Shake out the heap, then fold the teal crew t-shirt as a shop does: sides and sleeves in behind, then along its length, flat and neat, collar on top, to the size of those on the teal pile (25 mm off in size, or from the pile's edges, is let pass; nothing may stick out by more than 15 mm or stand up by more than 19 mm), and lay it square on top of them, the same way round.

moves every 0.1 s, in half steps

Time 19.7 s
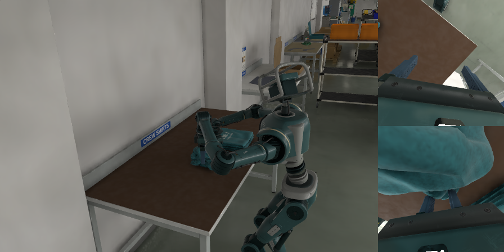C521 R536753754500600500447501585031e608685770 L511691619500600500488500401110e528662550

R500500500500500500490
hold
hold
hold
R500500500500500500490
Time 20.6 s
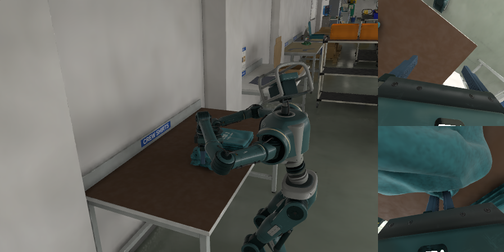C521 R536753754500600500447501585007e608685770 L511691619500600500488500401110e528662550

R500500500500500500495
hold
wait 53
R499468496501500504500e506482506
R499436489500500506500e512468510
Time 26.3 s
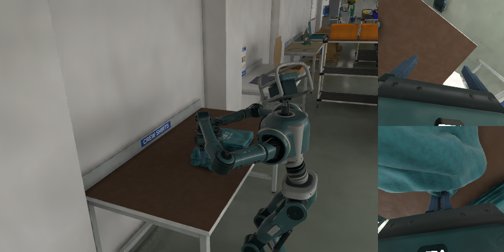C521 R535749754498600500448499585005e608684771 L511691619500600500488500401110e528662550

R500420487502500507500
R499422489502500507500
R497422489501500509500
R497424489500500508500
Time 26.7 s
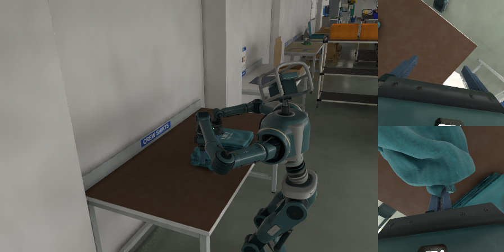C521 R535732751492600501448495585004e611677773 L511691619500600500488500401110e528662550

R497424489500500506500
R497422489500500506500
R498422487502500507500
R500424487501500509500
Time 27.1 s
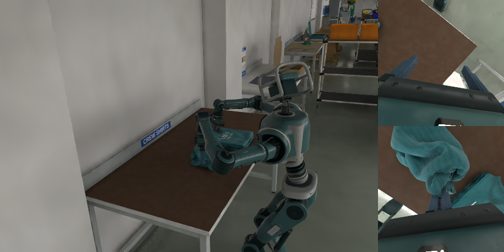C521 R534716748487599502448492585004e612671773 L511691619500600500488500401110e528662550

R498424487500500508500
R498424487500500508500
R493420477498504514500
R489416467493508521500e506470500
